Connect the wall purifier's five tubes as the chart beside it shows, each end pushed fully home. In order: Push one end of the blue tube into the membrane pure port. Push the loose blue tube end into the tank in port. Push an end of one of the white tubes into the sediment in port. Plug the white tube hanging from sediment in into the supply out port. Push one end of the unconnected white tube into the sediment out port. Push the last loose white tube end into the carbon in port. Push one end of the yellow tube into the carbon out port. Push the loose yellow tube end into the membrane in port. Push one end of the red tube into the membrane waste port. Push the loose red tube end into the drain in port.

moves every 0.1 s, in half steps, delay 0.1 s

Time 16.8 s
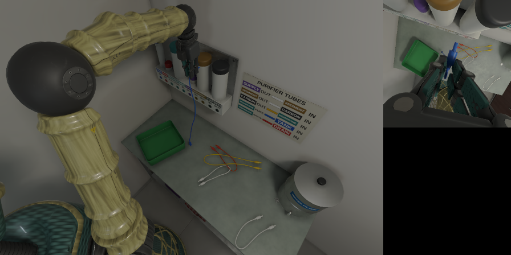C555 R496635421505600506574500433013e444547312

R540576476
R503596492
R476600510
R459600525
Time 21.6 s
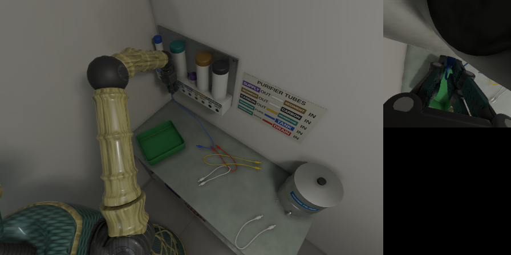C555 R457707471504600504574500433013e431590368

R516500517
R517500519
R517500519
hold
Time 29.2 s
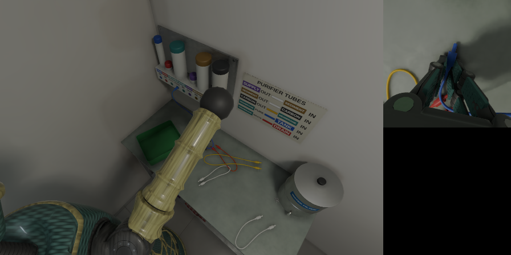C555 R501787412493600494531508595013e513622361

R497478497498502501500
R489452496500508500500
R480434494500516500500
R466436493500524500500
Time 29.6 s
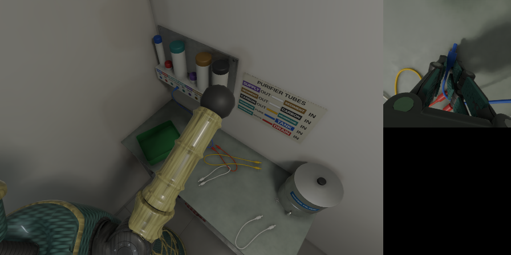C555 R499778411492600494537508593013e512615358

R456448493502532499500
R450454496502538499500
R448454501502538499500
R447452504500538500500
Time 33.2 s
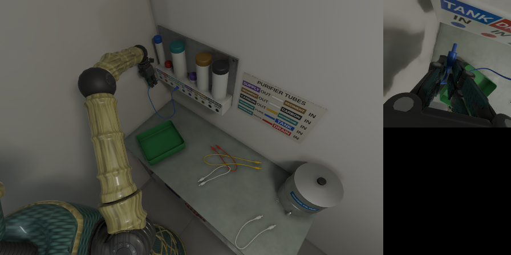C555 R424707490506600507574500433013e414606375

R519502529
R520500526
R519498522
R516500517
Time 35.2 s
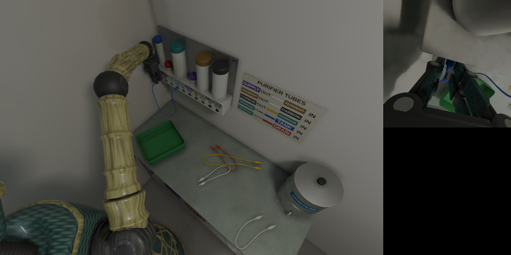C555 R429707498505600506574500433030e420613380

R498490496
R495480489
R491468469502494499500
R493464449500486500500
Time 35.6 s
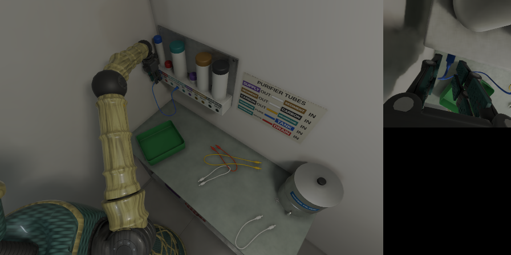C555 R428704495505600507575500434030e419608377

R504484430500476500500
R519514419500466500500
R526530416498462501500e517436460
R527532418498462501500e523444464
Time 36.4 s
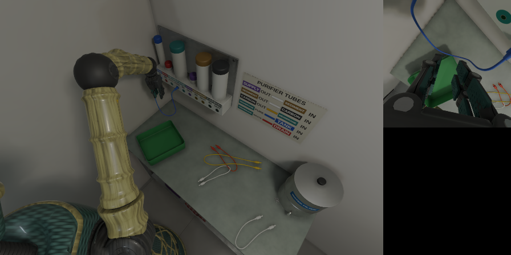C555 R436711461501600508598500479030e429582361

R530532424497464499500
R526530425497464499500
R526530425498464501500
R529530426498462501500
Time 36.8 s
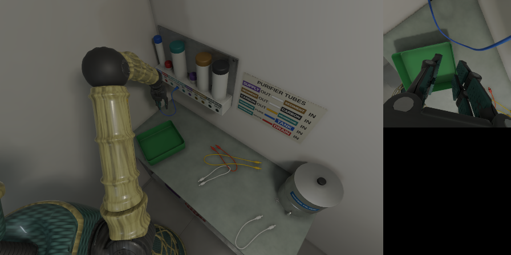C555 R443718445499600508600500507030e441576355

R531530427498462501500
R531530432497464499500
R532530433497464499500
R532532433498462501500
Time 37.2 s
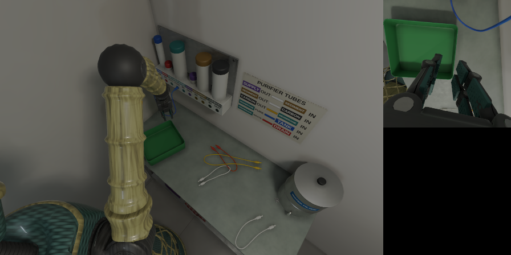C555 R450725430498600507594500535030e454573352

R533532437500462500500
R535532441499464498500
R537530444497464499500
R536530447497464499500
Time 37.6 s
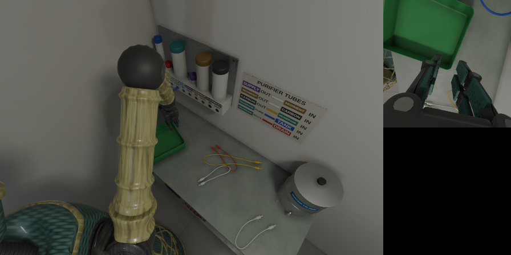C555 R458732417496600505581500559030e467574349

R539532450500462500500
R542534447500462500500
R541536445500462500500
R540536443499464498500
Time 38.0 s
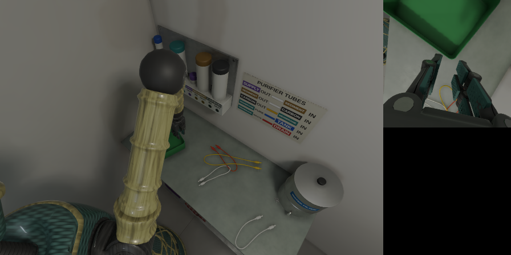C555 R467739406495600504560500580030e480576347

R540538441499464498500
R539538439497462499500
R541538438498462501500
R540540437500464500500
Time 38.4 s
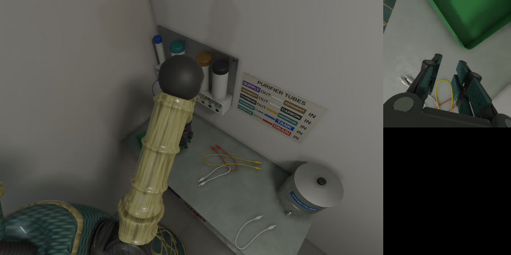C555 R476748393494600502536500593030e491580345

R541540434499464498500
R539540435499462498500
R539540435499462498500
R542542431499464498500
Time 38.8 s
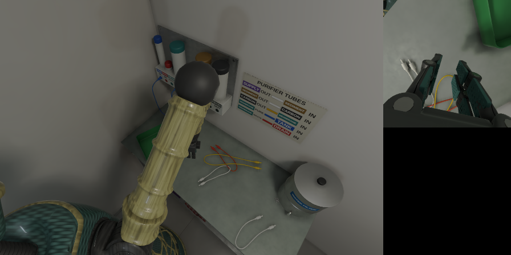C555 R485757379495600501508500600030e499585344

R541542429500464500500
R539542430500462500500
R539542430499462498500
R539542430499464498500
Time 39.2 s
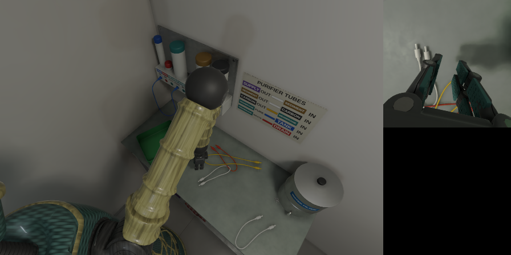C555 R494766364495600499480500598030e503590346

R535538436499468498500
R530532445499472498500
R522522462500480500500
R514512476500488500500
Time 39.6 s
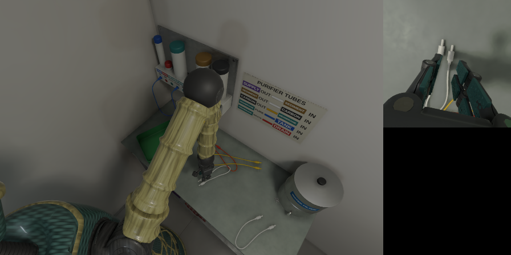C555 R501774353495600498461500592030e501596352

R506506489
R502502495499498498500
hold
hold
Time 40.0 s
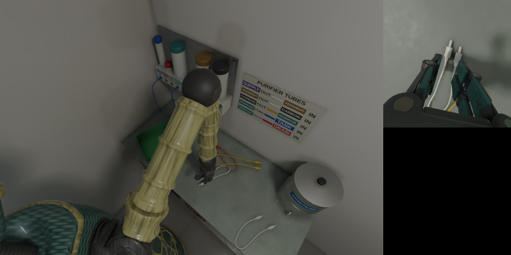C555 R502775351496600498458500591030e500597354

R499506498
R501516497502498499500
R503530497502496499500
R504540494500494500500
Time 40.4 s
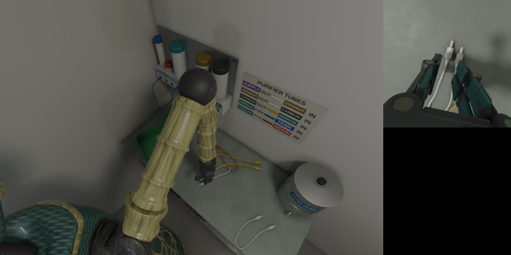C555 R502778351496600499457500590030e495601360

R503542492
R503538492502498499500
R500528496
R496520502
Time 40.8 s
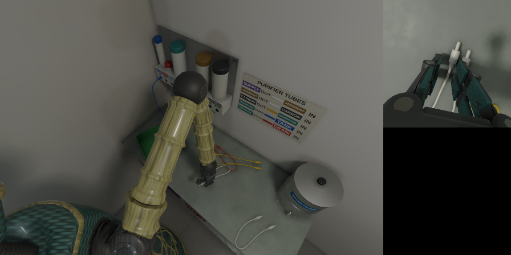C555 R503786349496600499455499589029e490610369

R497516499
hold
hold
hold
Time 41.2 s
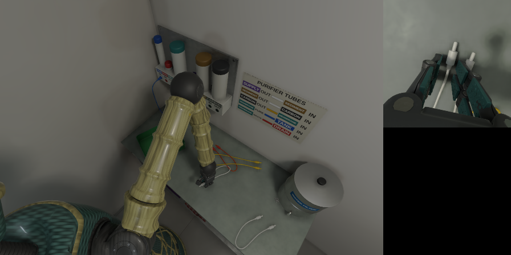C555 R502787349496600499455499589030e488612371

hold
hold
hold
R501502502498500501490
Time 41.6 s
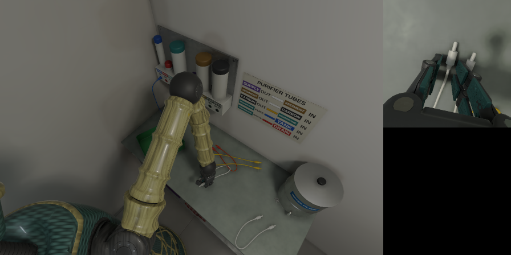C555 R502787349497600499455499589030e488613371

R501502502498500501490
R500502500500500500490
R500502500500500500480
hold
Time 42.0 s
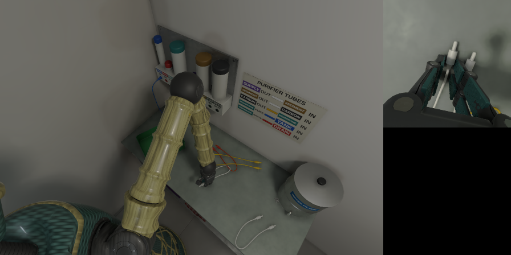C555 R503787349497600499455500589014e488613371

hold
R500502500
hold
R500496500
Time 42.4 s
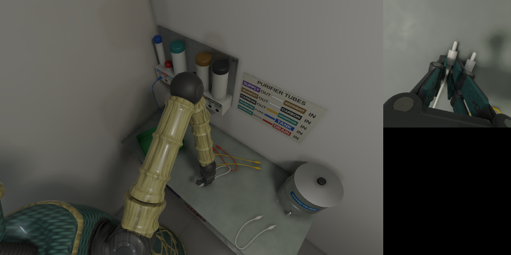C555 R503787349497600499455500589013e488613371

R500486500
R505464502500502500500
R513440505500506500500
R523430507500508500500
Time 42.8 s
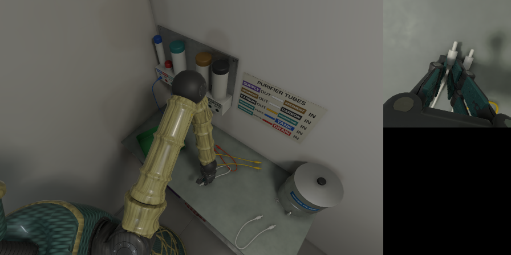C555 R504780350497600499457500590013e494603362

R533438511500510500500
R540448517500512500500e629454351
R544450520500514500500e608466363
R554438522500516500500e573466378
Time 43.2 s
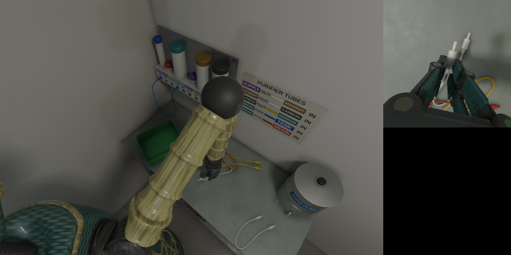C555 R513768354496600499465499593013e519592333

R560426526500518500500e543462394
R560420528498520501500e534464398
R564418531500522500500
R569420533500522500500
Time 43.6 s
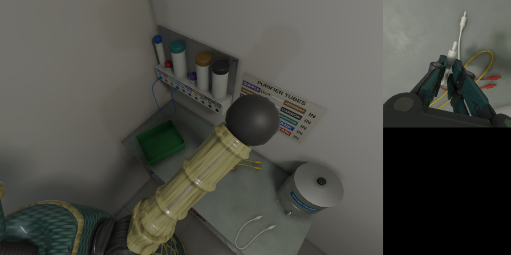C555 R526751360495600500479499598013e529584309

R570420535499522498500
R566418536499524498500e479466468
R563416538499524498500e457456497
R558414538499524498500e451458508
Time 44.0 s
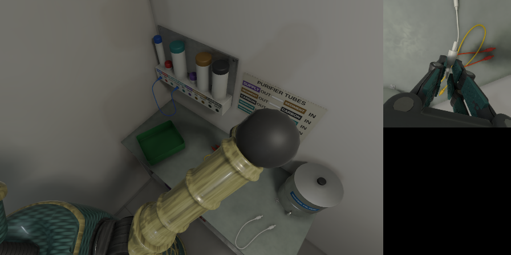C555 R541734367495600500496499600013e526577300

R555412539499524498500e455462511
R547412538499526498500e449464518
R542412536500530500500e452468515
R532414534500532500500e453468508
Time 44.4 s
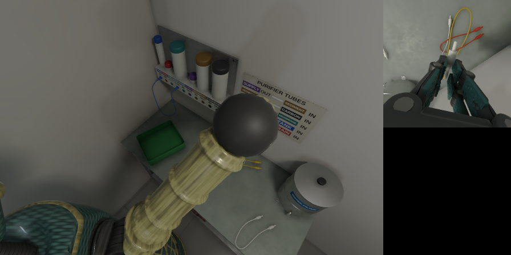C555 R552714375496600501516500599013e515569302

R524414529500532500500e439462516
R512412523502534499500e432460519
R498412521501534497500e439464510
R490414517499534498500e446468502
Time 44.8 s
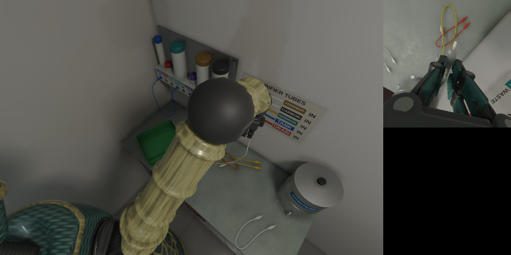C555 R556696381496600503540499592013e502561304

R487418515500532500500e437472515
R490426513500530500500e426474526
R493438510500528500500e436478519
R492456508498520501500
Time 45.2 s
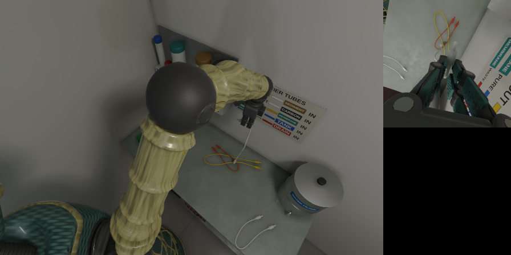C555 R553680384497600503560499580013e488555308

R495470502500512500500
R498484501500506500500
hold
hold
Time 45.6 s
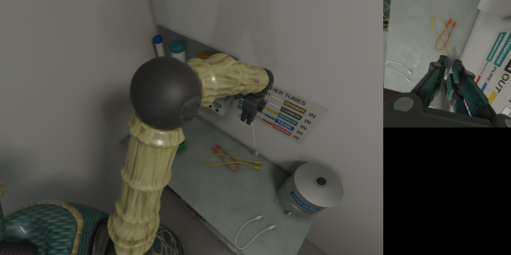C555 R553676384497600503565499576013e485554308

R498502501
hold
hold
hold
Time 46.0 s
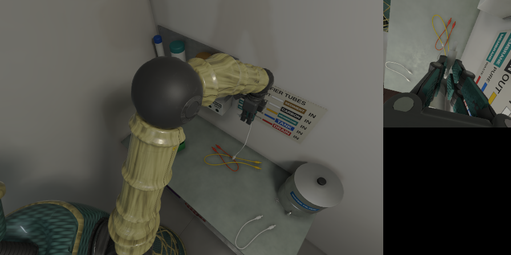C555 R552676384497600503565500576013e485554308

R497498499
hold
hold
hold
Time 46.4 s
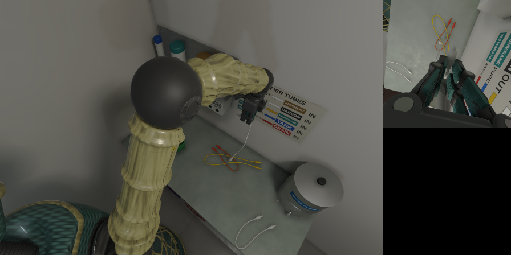C555 R552676384497600503565500576013e485554308

hold
hold
hold
hold
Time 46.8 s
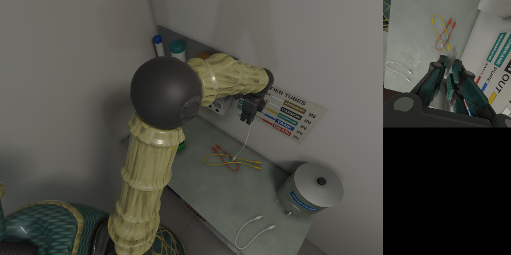C555 R552676384497600503565500576013e485554308

hold
hold
hold
hold
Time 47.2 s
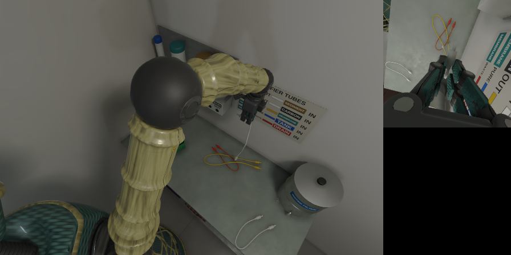C555 R552676384497600503565500576013e485554308

hold
hold
hold
hold
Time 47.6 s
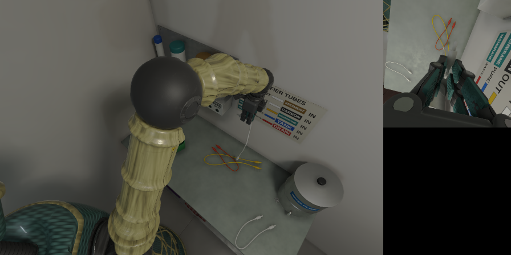C555 R552676384497600503565500576013e485554308

hold
hold
hold
hold
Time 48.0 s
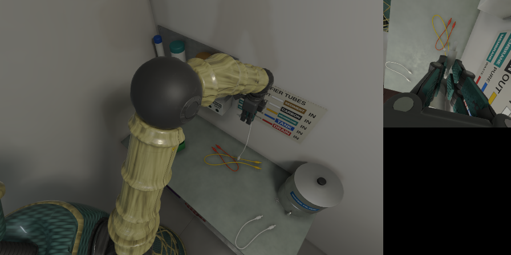C555 R552676384497600503565500576013e485554308

hold
hold
hold
hold
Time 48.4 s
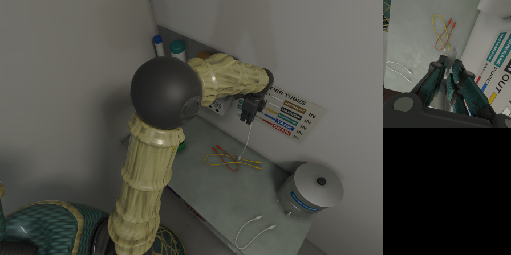C555 R552676384497600503565500576013e485554308

hold
hold
hold
hold
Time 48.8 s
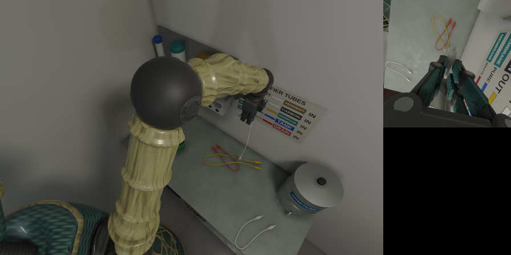C555 R552676384497600503565500576013e485554308

hold
hold
hold
hold
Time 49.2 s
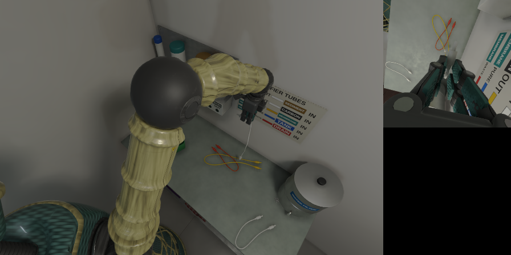C555 R552676384497600503565500576013e485554308

hold
hold
hold
hold
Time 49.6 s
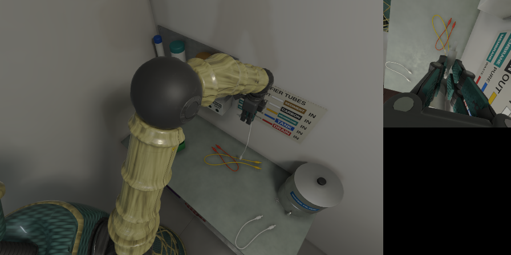C555 R552676384497600503565500576013e485554308

hold
hold
R490500502500504500500
R482500504500510500500
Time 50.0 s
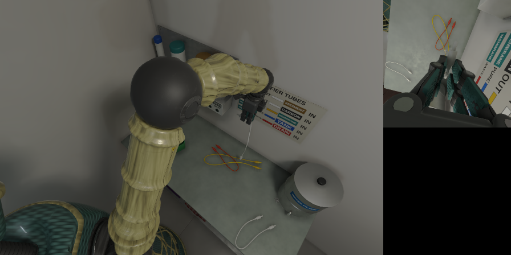C555 R552676385497600503565500576013e485554308

R467500510500518500500
R454500516500526500500
R440502522501534502500
R433502525503536501500
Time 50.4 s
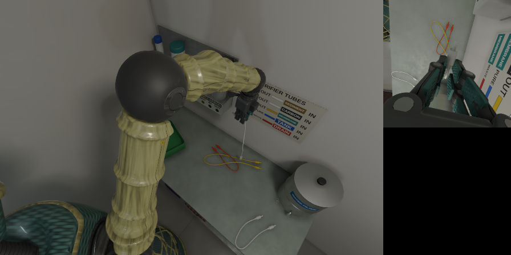C555 R543677388497600504578500562013e476553312

R428506530502538499500e424498540
R423510538500538500500e418502547
R416516548501538502500e421508548
R413520556501536502500e421512550
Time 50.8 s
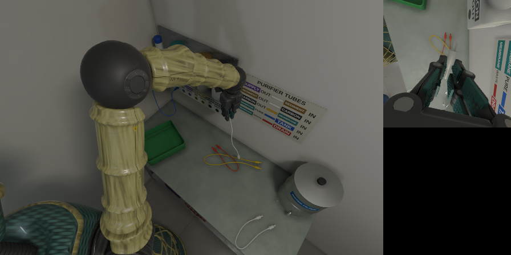C555 R526679396498600505593499538013e459553322

R416524561503532501500e425518553
R416528568503528501500e431524552
R419532569500528500500
R421534570500528500500
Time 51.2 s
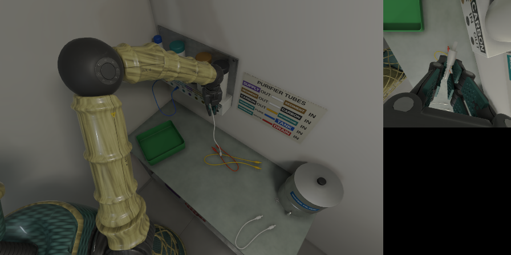C555 R508685410500600506599499515013e442558334

R429532562503532501500
R437530550503536501500
R445524539503538501500
R451522537503538501500e437534535
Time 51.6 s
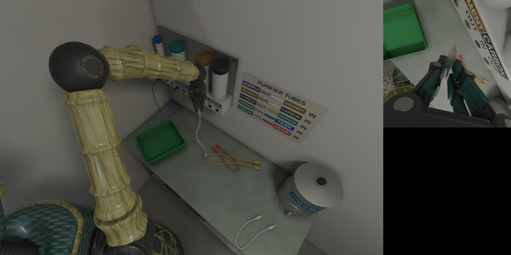C555 R494692421501600506599500489013e429566343

R455520533503538501500
R459520527502540499500
R464518522500540500500
R466518522500538500500e464524518
